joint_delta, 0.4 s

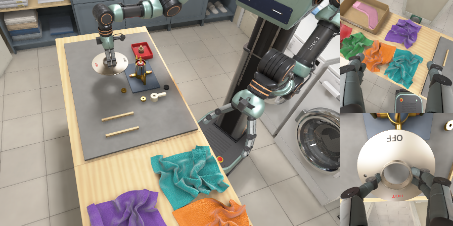R joints 29 28 66 24 -97 -78, 546 -462 154, 0 0 -100, 39 92 0, 59, tips 0 -39 145, 12 37 147, -12 37 147. L joints 24 0 113 0 -102 90, 603 239 349, 58 0 -82, 0 -100 0, 126, tips 0 75 145, 12 -74 147, -12 -74 147. Torso joints 861. Base. Camera 1025 380 933, -47 -41 -78, -72 69 7

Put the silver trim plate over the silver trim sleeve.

R354566776607400631485t500529492i500477495m500477495 L500500499500500500500 B500500500
